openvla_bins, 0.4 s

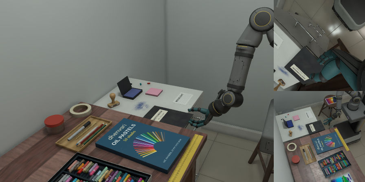R 244 112 1195, -85 -6 53, 18 91 38, 42, tips 13 12 105, 18 66 105, 4 67 105. Camera 1390, -6 -89 -45

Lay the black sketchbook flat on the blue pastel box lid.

132 150 137 127 128 128 132 128 128 128 128 128 128 128 128 128
